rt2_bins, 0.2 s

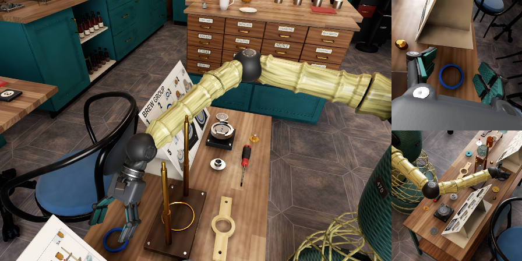R 883 168 72, 21 69 -69, 96 -28 0, 90. Camera 613 496 718, 12 -77 -63, -98 -17 3

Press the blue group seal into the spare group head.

0 129 130 112 128 128 128 50
